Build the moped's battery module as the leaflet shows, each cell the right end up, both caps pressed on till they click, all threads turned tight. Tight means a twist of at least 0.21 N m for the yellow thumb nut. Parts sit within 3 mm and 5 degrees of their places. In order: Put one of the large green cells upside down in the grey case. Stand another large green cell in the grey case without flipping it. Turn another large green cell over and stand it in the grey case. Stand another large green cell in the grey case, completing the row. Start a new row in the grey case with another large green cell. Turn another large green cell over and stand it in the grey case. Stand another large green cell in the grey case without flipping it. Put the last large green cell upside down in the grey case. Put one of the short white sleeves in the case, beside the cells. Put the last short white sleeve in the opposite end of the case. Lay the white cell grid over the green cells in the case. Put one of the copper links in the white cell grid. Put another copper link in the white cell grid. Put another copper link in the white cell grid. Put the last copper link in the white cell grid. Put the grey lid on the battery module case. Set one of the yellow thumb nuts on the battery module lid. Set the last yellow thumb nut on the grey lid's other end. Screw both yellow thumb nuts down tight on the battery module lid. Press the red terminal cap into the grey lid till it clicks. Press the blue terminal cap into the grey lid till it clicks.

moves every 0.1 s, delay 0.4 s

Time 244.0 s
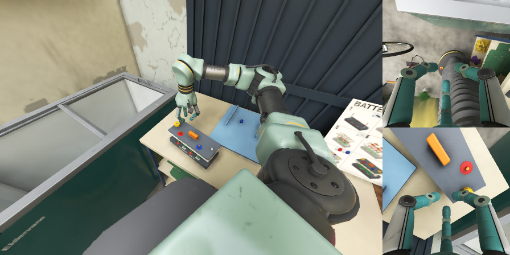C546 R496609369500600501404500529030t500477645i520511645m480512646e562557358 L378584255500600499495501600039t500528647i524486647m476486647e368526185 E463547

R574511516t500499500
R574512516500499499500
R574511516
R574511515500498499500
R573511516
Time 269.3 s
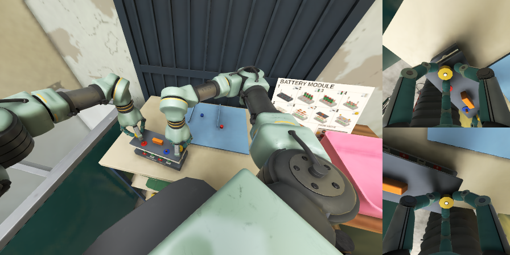C547 R486617329500600500590500456029t500478645i520511645m480510646e549558359 L436617349501600500532500595037t500527647i523487646m477486646e412544283 E463547

R500498499500422500500t500501499 L500499498501426500500
R500498499500423501500 L500499498501426500500
R500498499500423501500m503499499 L500499498500426500500
R500499499500423501500 L500498498500426500500
R500499498500423500500m502498499 L500498499500426500500
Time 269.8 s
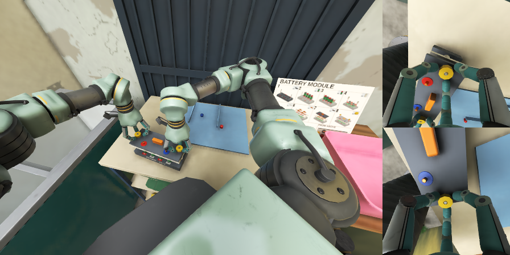C547 R486617329500600500583500556029t500477645i520511645m483512645e549550359 L436617349500600500439500579037t500527647i523487646m476486646e412545283 E463547

R499499499500423500500t500502499 L500498498500426500500
R499498498500423500500m501499499 L500499498500426500500
R499498499501426500500 L500499498501426500500
R500498498501446500500 L500499498501426500500
R500499498500468500500t500501500m501500500 L500499498501430500500
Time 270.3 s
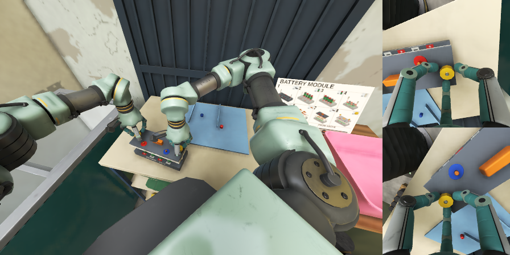C547 R486617330500600500494500600028t500477645i520511645m484511644e548544359 L436617349500600500400500491037t500527647i523487646m476486646e411547283 E463547

L500498498500448500500
R499499499500496500500
hold
Rt500501500
Rm501500500
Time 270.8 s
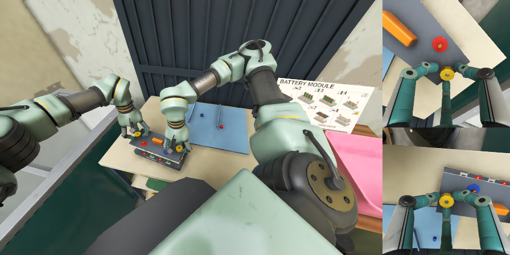C547 R486617330500600500421500561028t500478644i520511645m483511644e547539358 L436617349500600500453500412037t500527647i523487646m476486646e411549283 E463547

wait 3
R499499498
hold
hold
R499498498m500501500
hold
hold
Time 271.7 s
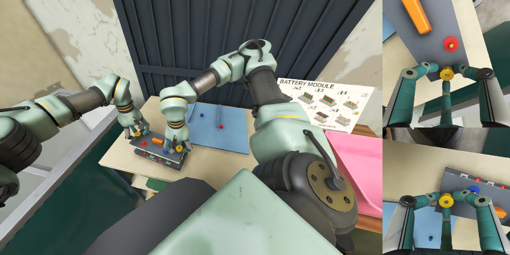C547 R486617330500600500418500558028t500478645i520511645m483511645e546539358 L436617349500600500477500403037t500527647i523487646m476486646e411550283 E463547

R499499498500502500500t500496502i499500502m496501502 L500499498500502500500t500495500i496502500m504502500
R499499498500504500500 L500499498500504500500
R500499498500506500500i498499501 L500499498500506500500t500495500i496502500
R500499498500509500500t500501500i499500500m500499500 L500499499501509500500t500496500i496502500m504502500
R501499499500516500500t500511496i488493494m513492494 L500498499501516500500t500499500i497502500
R500499499500525500500t500503500i497498500m503498500 L500498499500525500500t500495498i496503498m504502498
R500499499500541500500i501501501m498501501 L500499498500540500500t500486494i486508493m514508493
R500498499500555500500t500507497i489495495m510494495 L500499498500555500500t500480490i479512487m522512487
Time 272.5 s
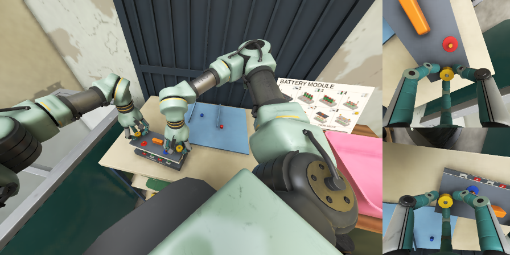C547 R485617329500600500420500560032t500474646i520511647m479512646e546539358 L436617349500600500475499403030t500523647i520488647m479488646e411550283 E463547

R501499498500565500500t500518492i477488486m522486487 L500498498500566500500t500482491i481511489m520511489
R500499498500570500500t500522488i472485480m528484481 L500498499500571500500t500484492i484511490m518510490
R500498498500571500500t500520490i473486482m526484483 L501498499500573500500i485511491m517509491
R500498498500572500500t500519490i474487483m525485483e501513501 L501498499500573500500t500485493
R500498498500572500500t500518491 L501498499500573500500m516508492
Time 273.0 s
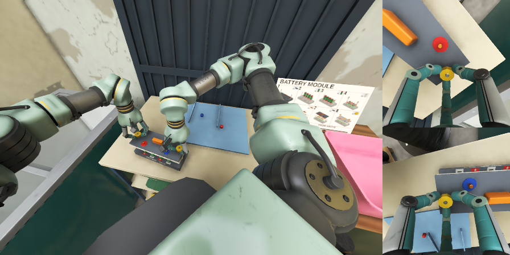C547 R486617329500600500449500586026t500478646i517509646m482511646e547541359 L436617349500600500440500420024t500521647i515490646m482490646e411549283 E463547

R500498498500572500500i475487484 L501498499500573500500
R500498498500572500500 L501497499500573499500
R500498498500572500500 L501497499500574499500
R499498498500572500500 L501497499500574499500m514508493
R499498498500572500500 L502498499500574499500
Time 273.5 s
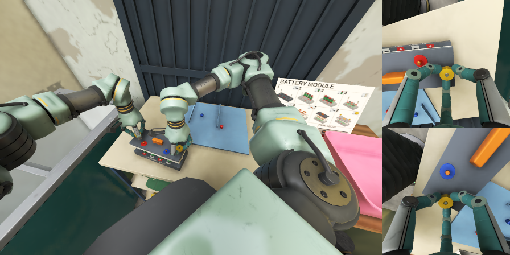C547 R486617329500600500540500591023t500480645i516508645m483511645e548547359 L436617349500600500400500504023t500521646i516491646m483490645e411546283 E463547

R499497498500572500500 L502498499500573500500
R499497498500572500500t500517491i474488484m524484484 L502498499500573500500
R499498498501572500500 L502497499500573499500i484510491m513510492
R499498499501572500500 L502497498500574499500
R499497499501572500500m524485484 L502497498500574499500
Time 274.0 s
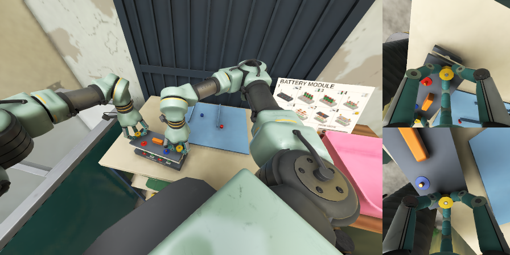C547 R486617329500600499598500518023t500480645i517508645m483511645e549553359 L436617349500600500448500586023t500520646i517491646m484489645e412544283 E463547

R499497499500572500500i474488484 L502497498500574499500i484511490
R499497499500572500500 L502497498500573499500
R498497499500573500500 L502497498500573499500
R498497499501573500500 L502497498500573499500
R499497499501573500500 L502497498500573500500
